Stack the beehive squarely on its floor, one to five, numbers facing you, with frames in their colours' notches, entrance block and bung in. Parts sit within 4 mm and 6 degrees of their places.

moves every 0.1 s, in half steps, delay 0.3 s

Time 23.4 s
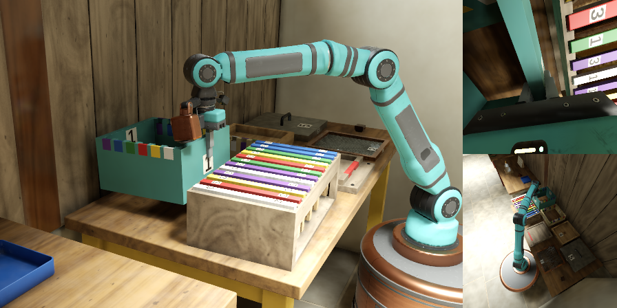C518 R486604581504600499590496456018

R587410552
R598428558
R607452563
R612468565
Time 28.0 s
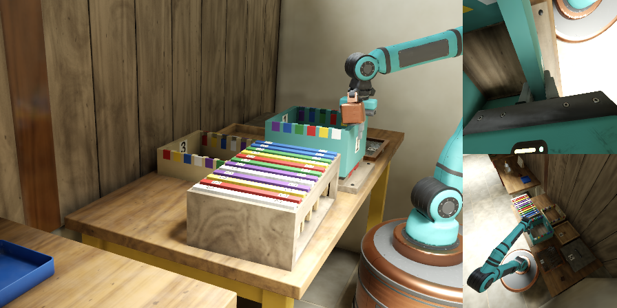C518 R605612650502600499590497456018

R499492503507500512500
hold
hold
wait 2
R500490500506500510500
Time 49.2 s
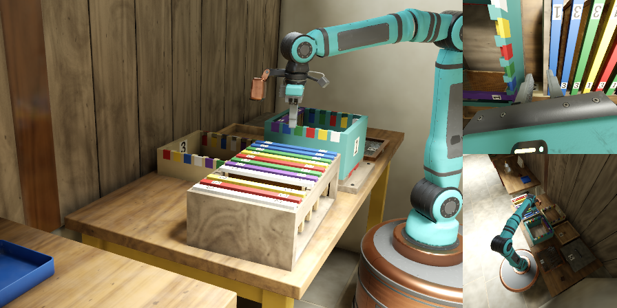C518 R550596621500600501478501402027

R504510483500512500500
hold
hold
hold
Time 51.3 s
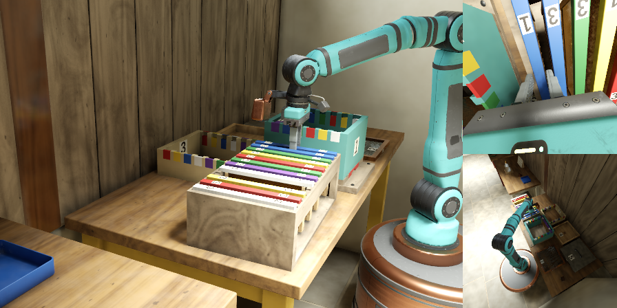C518 R551610613500600500460500408027

hold
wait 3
R503478501
R503456501
R503422501
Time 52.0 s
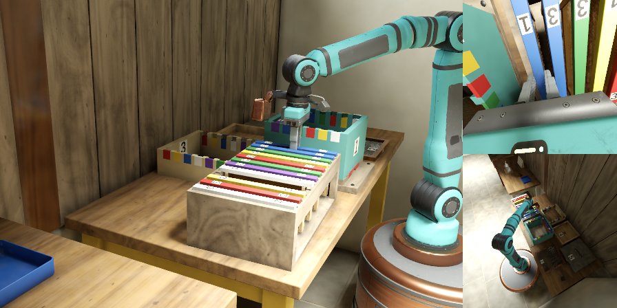C518 R551610612500600500460500408019

R503398501
R501376502
R501364502
R501360502
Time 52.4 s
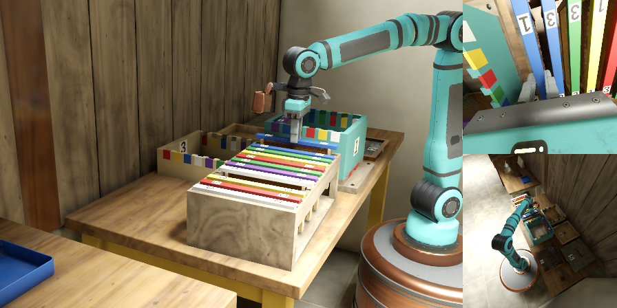C518 R551600612500600500460500408019

R503360503500498500500
R504364511500492500500
R507368523500484500500
R509390539498474501500
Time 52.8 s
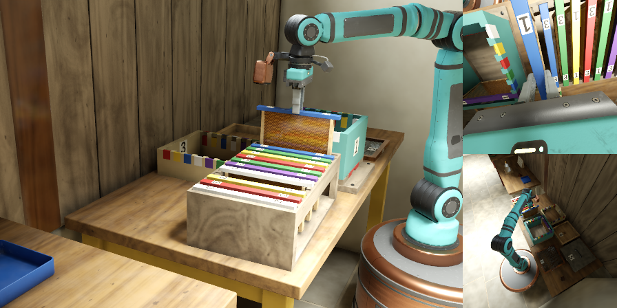C518 R551576612500600500460500408019

R512414551498464501500
R513442559500458500500
R514462563500456500500
R515482565500454500500
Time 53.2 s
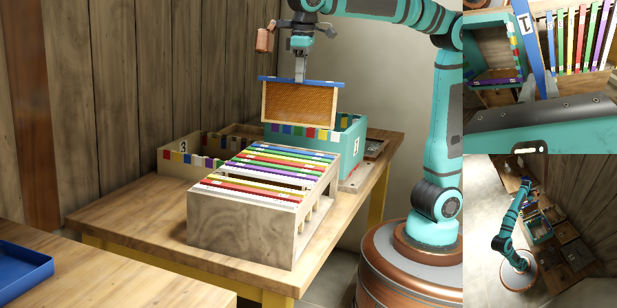C518 R552556618500600500473500404019

R515494565500454500500
R515502565500452500500
R515506565500454500500
R515508565500454500500
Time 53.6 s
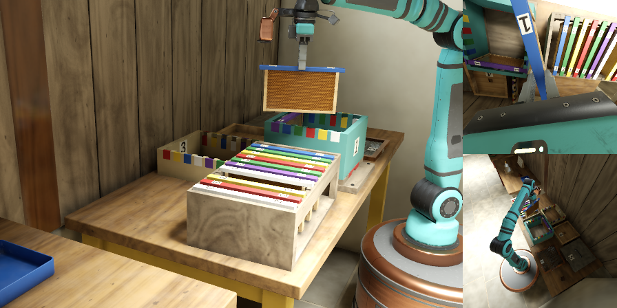C518 R554552627500600500497500400019

R515508565500454500500
R515508565501452502500
R516508567500452500500
R515508565502454499500
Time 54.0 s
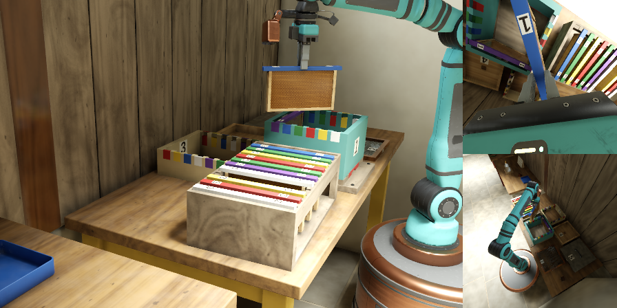C518 R556554640500600500529499404019

R515508565502454499500
R517508564500454500500
R517508564500454500500
R515508565500454500500
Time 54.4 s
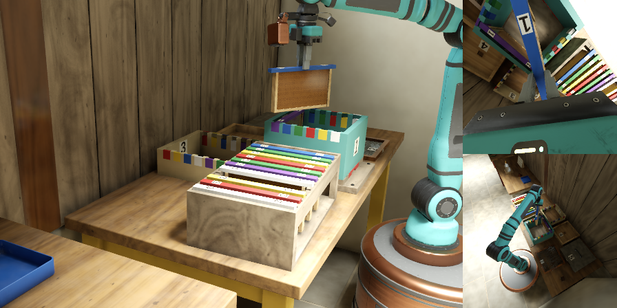C518 R558556650500600500552500415019

R514510563500454500500
R513514559500456500500
R515520554500460500500
R511522543500470500500
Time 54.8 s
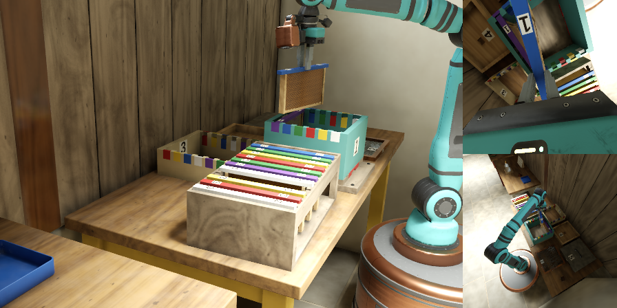C518 R560558663501600500577500436019

R509516529500478500500
R504508516
hold
hold
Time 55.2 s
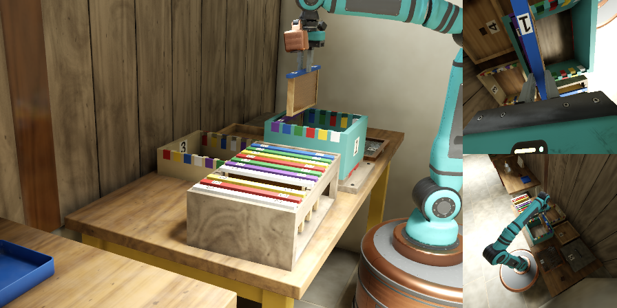C518 R562562671500600500588499453019

R503498501
hold
hold
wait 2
R503498497
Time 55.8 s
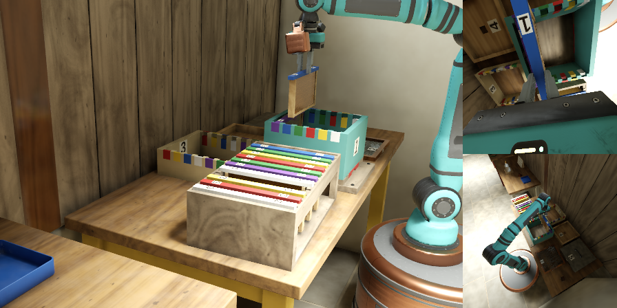C518 R562562672501600500589499454019

hold
hold
R502496499
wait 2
R502512499
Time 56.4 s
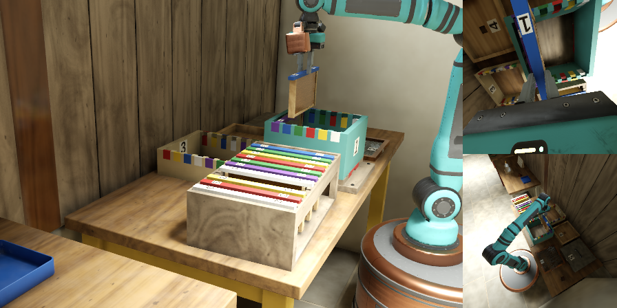C518 R562562671501600500589499454019

R503532497
R503560497
R504580499
R502600499
R502610499
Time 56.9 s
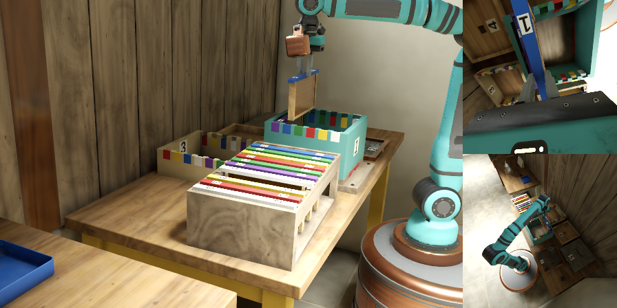C518 R562567671501600500589499454019

R502606499
R503594501
R504570500
R503548501
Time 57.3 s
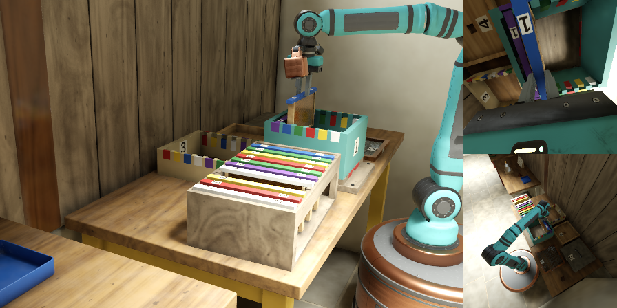C518 R562586671501600500589499454019

R502524499
hold
hold
hold
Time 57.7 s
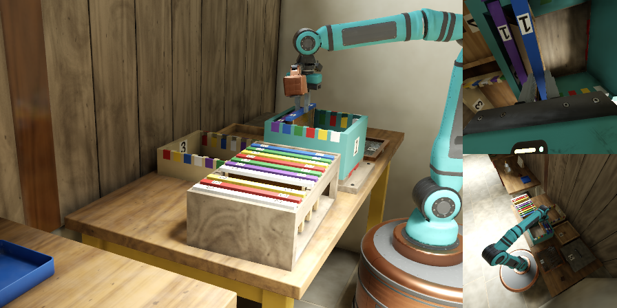C518 R562597671501600500589499454019

hold
R502498499
R502500499
R502504499
R503508501
R503510501
R503510501
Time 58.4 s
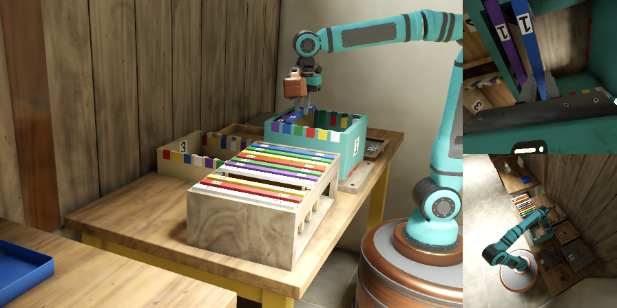C518 R562597671501600500589499454019

R502512499
R502512499
R502512499
R502508499
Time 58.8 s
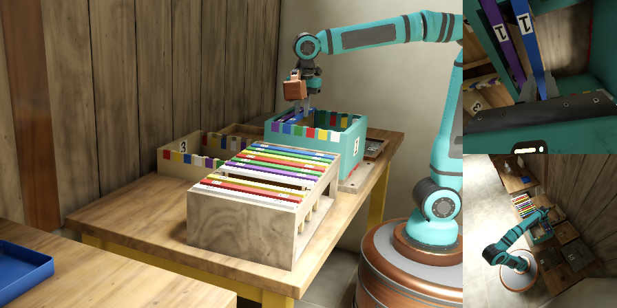C518 R562600671501600500589499454019

hold
R502496499
hold
hold
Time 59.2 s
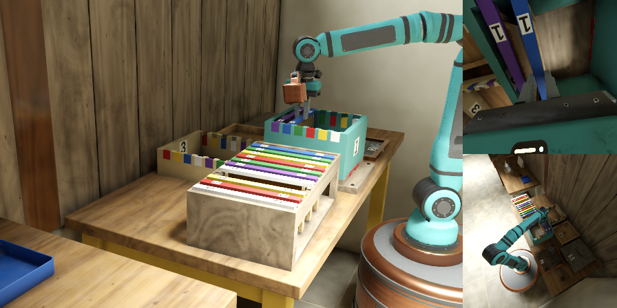C518 R562601671500600500589499454019

hold
hold
hold
R503498501500500500510
R503498501501500502508
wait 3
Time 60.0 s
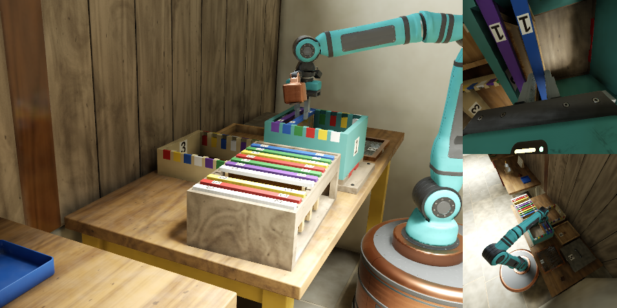C518 R562601671501600500589499454029

hold
hold
hold
hold
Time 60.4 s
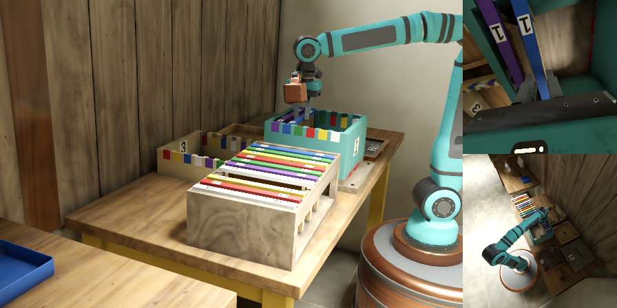C518 R562601671500600500589500454027

hold
hold
hold
hold
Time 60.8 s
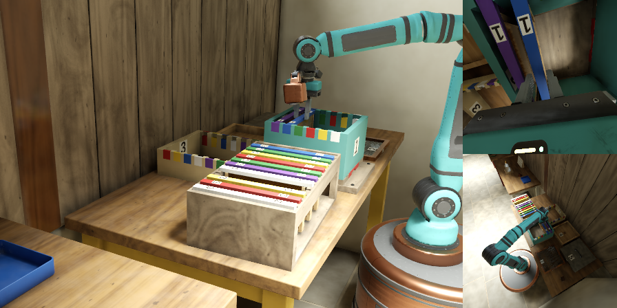C518 R562601671500600500589500454027

R502480499
R500458496
R498432484500506500500
R492420469500514500500
R484430444500524500500
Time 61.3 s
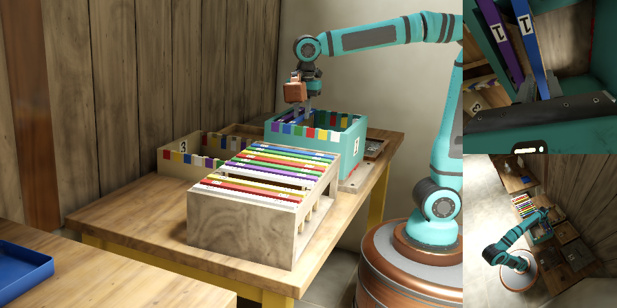C518 R562599671500600500589500454027

R477452421500534500500
R472480401500542500500
R471498393500546500500
R469506390500546500500
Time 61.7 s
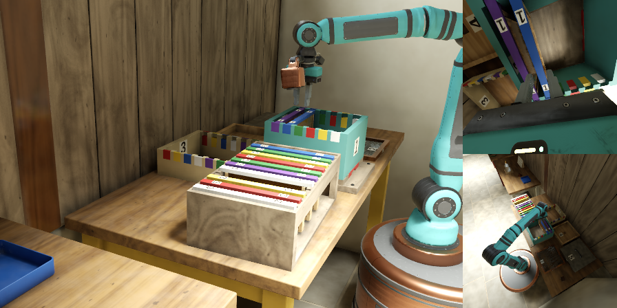C518 R561588664500600500584500446027

R469510390498546501500
R467512388498546501500
R467512390498548501500
R469514390498548501500
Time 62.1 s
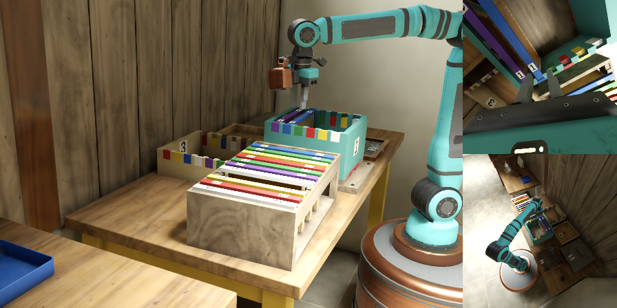C518 R555587646500600501567500425027

R469514390498548501500
R469514390498548501500
R467516390500548500500
R467516390500546500500
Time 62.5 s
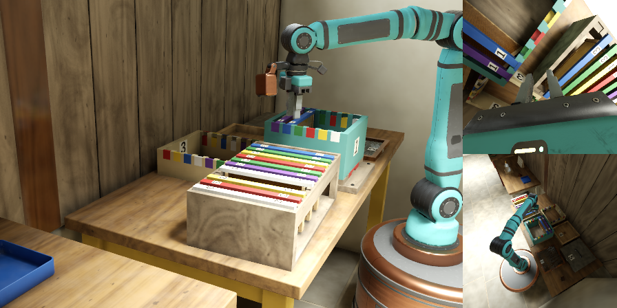C518 R549590626500600500542500409027

R467516390498546501500
R469516390498546501500
R469514390498548501500
R469516390498548501500
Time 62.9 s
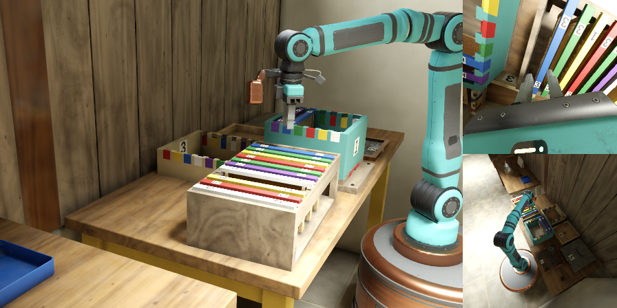C518 R543593604500600501511501401027

R468516392498548501500
R471520400498544501500
R473524410500540500500
R480524428500530500500
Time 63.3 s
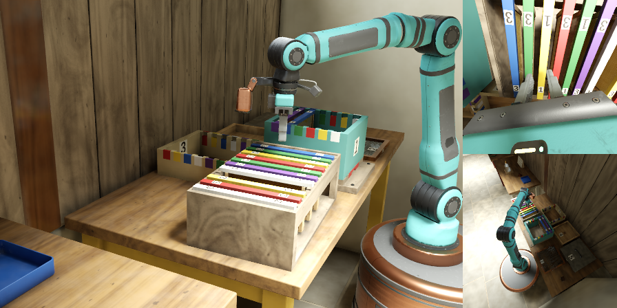C518 R537597585500600500482500402027

R486518449500522500500
R496508474498512501500
hold
R500498500
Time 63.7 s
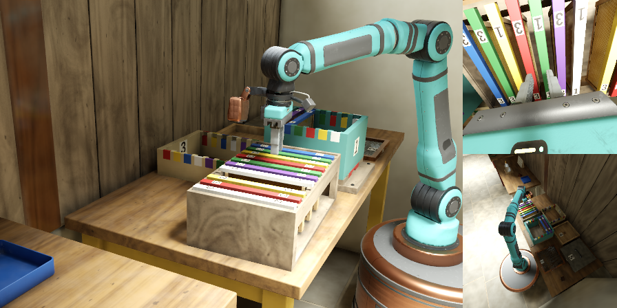C518 R533601571500600501463501407027

hold
R501498502
hold
hold
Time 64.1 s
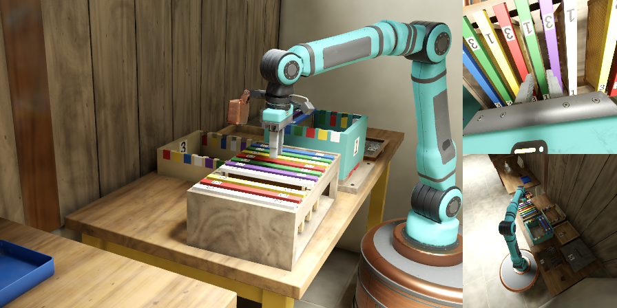C518 R533602569500600500460500408027

hold
R501494504
hold
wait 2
R503498501
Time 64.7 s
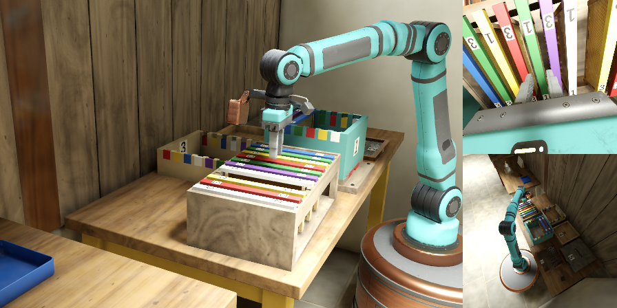C518 R533601569500600500460500408027

hold
R503504503
R501514504
R501528504
R501540504
R501542504
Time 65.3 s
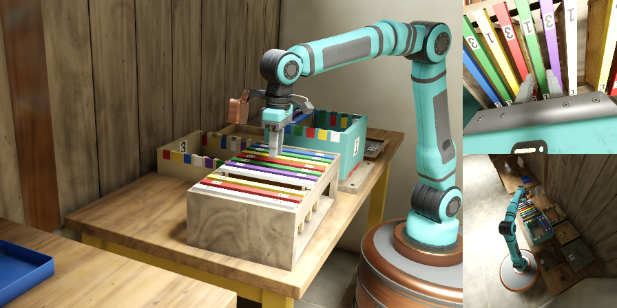C518 R533602570500600500460500408027

R501536504
R501522502
R503510501
hold
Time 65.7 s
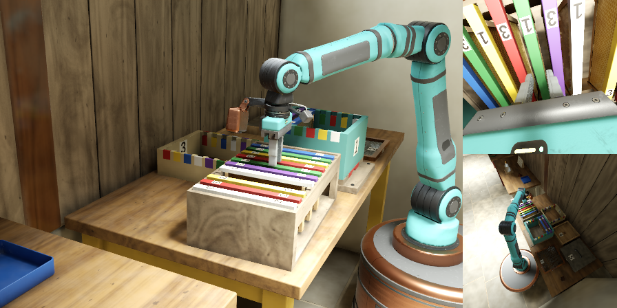C518 R533608570500600500460500408027

hold
hold
R503496501500500500473
hold
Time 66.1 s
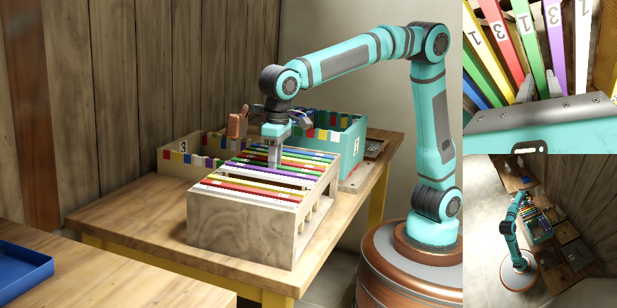C518 R533611570500600500460500408027

hold
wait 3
R501478502
R501456502
R501422502
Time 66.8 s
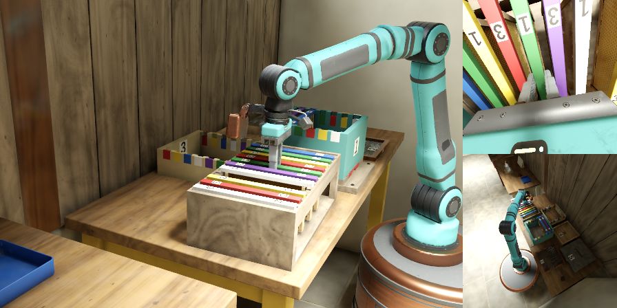C518 R533611570500600500460500408019

R503396503
R503374501
R503364501
R503360501
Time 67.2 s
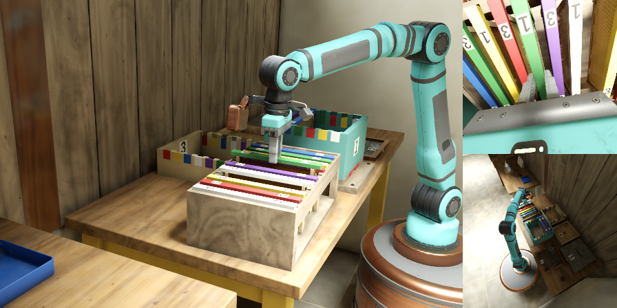C518 R533601570500600500460500408019

R504360505500498500500
R509366518500494500500
R516376535500486500500
R525402559500474500500
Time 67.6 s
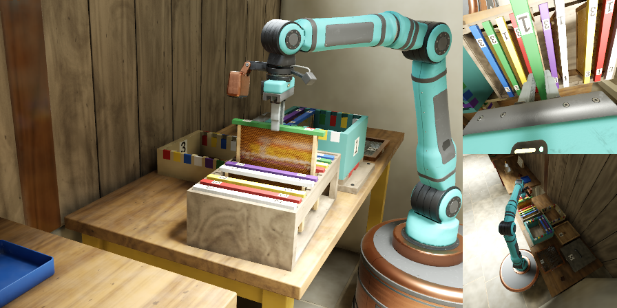C518 R533577570500600500461500408019

R534432581500464500500
R540462596500458500500
R546480605500456500500
R546488605500454500500
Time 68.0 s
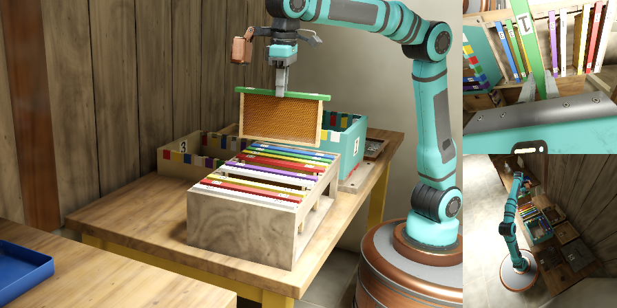C518 R536560578500600500473500404019

R546492606500454500500
R544492607500452500500
R544494607501452502500
R546494606501454502500
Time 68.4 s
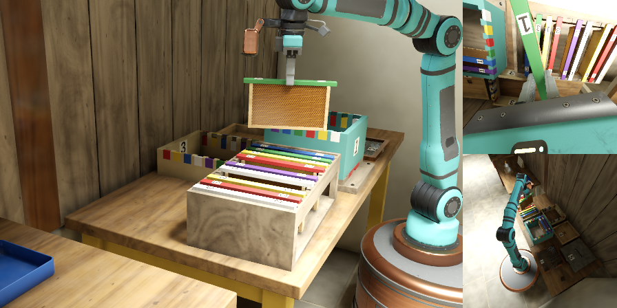C518 R543557596500600500501500400019

R546496606500454500500
R546498606500454500500
R544502607502452499500
R546504606502454499500
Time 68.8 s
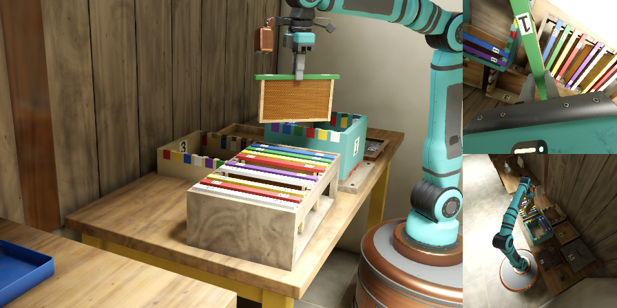C518 R550557613500600500526500403019

R546504606500454500500
R544506607500454500500
R544504607500452500500
R546506606502452499500
